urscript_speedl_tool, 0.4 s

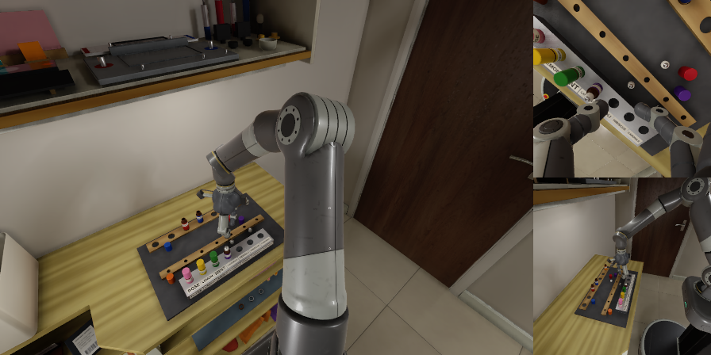R -134 710 564, -2 100 -9, 19 10 98, 36, tips 0 -31 177, 30 125 157, 0 28 178, -30 125 157. Base. Camera 841, 0 64 76, 100 0 0

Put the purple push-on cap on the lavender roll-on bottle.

speedl(in_tool([0.001, 0.242, 0.074, -0.29, 0.01, 1.05]), a=5)
rq_move(196)
set_thumb([0.000, 0.000, 0.000])
set_index([0.000, 0.000, 0.000])
set_middle([0.000, 0.000, 0.000])
set_ring([0.000, 0.000, 0.000])
set_base([0.000, 0.000, 0.000])
